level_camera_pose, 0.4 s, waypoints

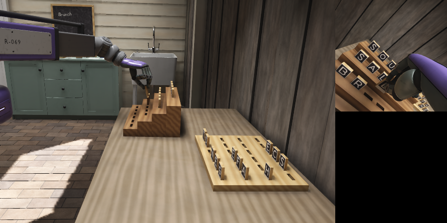R -88 229 1131, 33 94 -9, 94 -32 8, 4, tips 16 41 122, 21 60 122, 4 59 125, -9 31 78, -18 32 70. Base. Camera 382, 1 29 96, 100 -3 0
R478557533533594491594468508004t500500500i500500500m500500500r500500500l500500500 B500500500

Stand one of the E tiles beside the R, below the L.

R478567533533594491594468509000t500509497i500496499m500495498r500500499l500500501
